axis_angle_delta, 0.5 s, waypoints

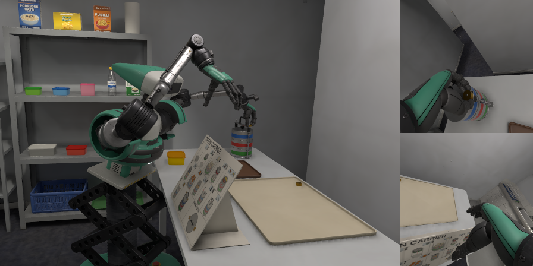R 496 -137 1169, 0 0 -100, 100 0 0, 96, tips 15 -12 123, 21 106 124, 4 106 125, -13 107 122, -28 104 102. L 399 659 962, 0 1 -100, -33 -94 -1, 23, tips 15 -30 124, 24 -67 125, 6 -68 125, -10 -40 66, -21 -39 59. Base. Camera 866 -1206 1312, -38 90 -21, 92 39 3

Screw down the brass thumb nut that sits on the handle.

right position: -0.2 0.0 0.1; rotation: 0.17 -0.96 0.23 0.1
left position: -0.3 0.1 0.0; rotation: -0.01 0.00 -1.00 61.3; gripper: 0.5; thumb: 0.0 -1.1 -0.3; index: -0.1 0.7 -0.1; middle: 0.0 0.6 -0.2; ring: 0.0 0.0 -0.5; little: 0.1 -0.1 -0.4
base: 0.0 0.0 0.0
